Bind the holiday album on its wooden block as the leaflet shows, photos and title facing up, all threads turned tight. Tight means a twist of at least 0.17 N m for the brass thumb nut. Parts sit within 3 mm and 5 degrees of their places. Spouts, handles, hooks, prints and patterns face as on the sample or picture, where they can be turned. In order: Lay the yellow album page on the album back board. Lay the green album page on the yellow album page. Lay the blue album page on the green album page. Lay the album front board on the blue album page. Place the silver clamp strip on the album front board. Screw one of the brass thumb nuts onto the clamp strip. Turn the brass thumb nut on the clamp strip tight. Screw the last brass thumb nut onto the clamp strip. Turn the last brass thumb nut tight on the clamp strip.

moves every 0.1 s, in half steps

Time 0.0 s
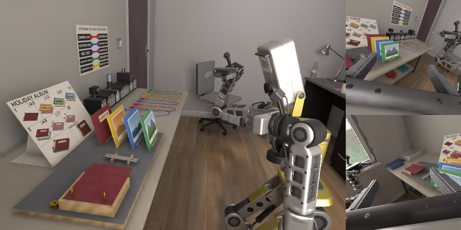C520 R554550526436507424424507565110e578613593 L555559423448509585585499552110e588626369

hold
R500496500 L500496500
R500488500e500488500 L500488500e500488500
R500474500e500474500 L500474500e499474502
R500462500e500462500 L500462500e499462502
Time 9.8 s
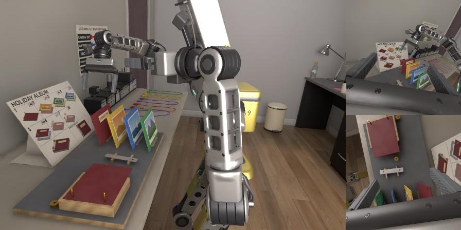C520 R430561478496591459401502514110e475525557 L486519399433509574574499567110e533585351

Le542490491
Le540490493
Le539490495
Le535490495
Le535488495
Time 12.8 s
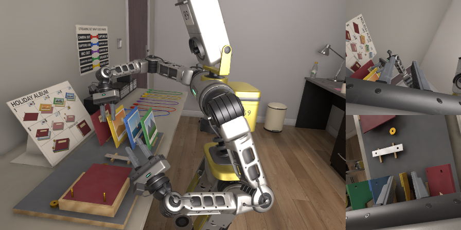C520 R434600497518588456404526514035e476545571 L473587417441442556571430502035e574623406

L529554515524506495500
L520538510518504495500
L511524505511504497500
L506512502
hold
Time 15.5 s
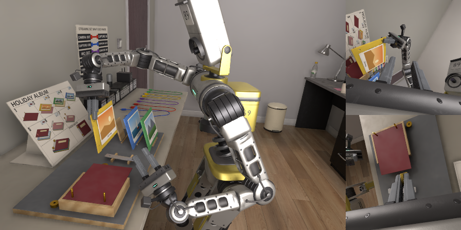C520 R432580449508590456402516515005e466534534 L477595419441437551570429492035e578622414

R539460443487502473500
R542464454486504469500
R540472463485504466500
R535480473485504466500
R533488478485502466500
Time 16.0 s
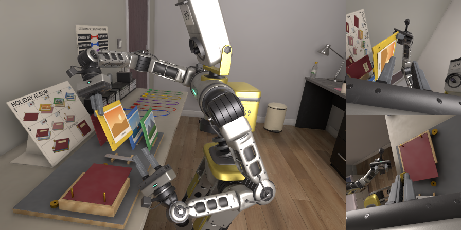C520 R442571437530578445411544514005e465537528 L477595419441437551570429492035e578622414

R533490480485502466500
R530490482487504467500 L499500502
R525490484487504471500 L497498503
R523492486488502476500 L492492506
R517496490491502481500 L486486513
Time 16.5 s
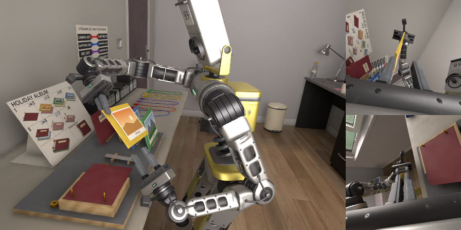C520 R450569433548560436428568509005e463545528 L476594420441437551570429492035e577623414

R510498495495502488500 L480480517
R504498499497500495500 L479478517
L480478517
R500500500 L485482515
L491490508
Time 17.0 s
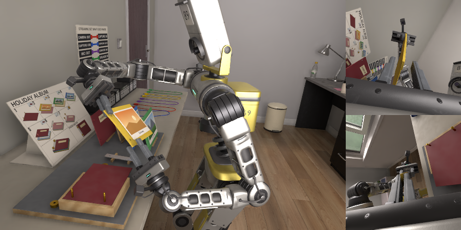C520 R452568432551555434432573508005e463547528 L472589424442437551570429492035e574624414

L495496503
hold
hold
hold
L500500500500500500465
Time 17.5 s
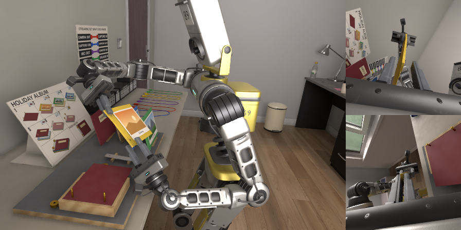C520 R452568432551555434432572508005e463547528 L471588425441437551570429492033e573624414

hold
hold
hold
R500500500500500500530
hold
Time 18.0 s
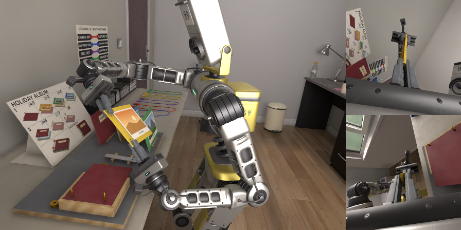C520 R452568432551555434431572508025e463547528 L471588425441437551570429492005e573624414

hold
hold
R498498501 L502502499
R496496505 L505506497
R493492510 L506510493501500496500
